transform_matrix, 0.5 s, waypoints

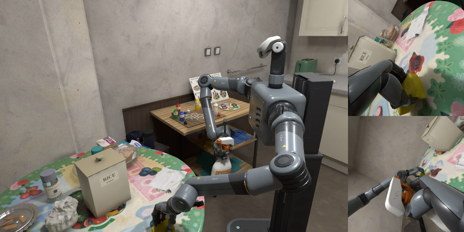R 270 93 190, -45 89 6, 88 45 -17, 11, tips 17 38 121, 26 76 123, 6 54 120, -15 71 120. L 569 373 7, 23 18 -96, -59 81 1, 31, tips 17 -16 124, 25 -63 125, 6 -62 125, -14 -61 122. Base. Camera 444 1056 762, 8 -93 -37, -100 -6 -5
right matrix: 0.173 0.875 -0.451 0.270 0.025 0.454 0.890 0.093 0.985 -0.166 0.057 0.190; gripper: 0.011; thumb: 0.017 0.038 0.121; index: 0.026 0.076 0.123; middle: 0.006 0.054 0.120; ring: -0.015 0.071 0.120
left matrix: -0.778 -0.585 0.228 0.569 -0.558 0.811 0.178 0.373 -0.289 0.011 -0.957 0.007; gripper: 0.031; thumb: 0.017 -0.016 0.124; index: 0.025 -0.063 0.125; middle: 0.006 -0.062 0.125; ring: -0.014 -0.061 0.122
base: 0.000 0.000 0.000

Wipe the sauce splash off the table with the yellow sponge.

right matrix: 0.166 0.877 -0.452 0.270 0.029 0.454 0.891 0.093 0.986 -0.161 0.049 0.191; gripper: 0.000; thumb: 0.019 0.059 0.113; index: 0.026 0.058 0.120; ring: -0.014 0.066 0.119
left matrix: -0.778 -0.585 0.229 0.569 -0.558 0.811 0.178 0.373 -0.290 0.011 -0.957 0.009; gripper: 0.015; thumb: 0.017 -0.025 0.123; index: 0.025 -0.058 0.125; middle: 0.006 -0.060 0.124; ring: -0.014 -0.060 0.121
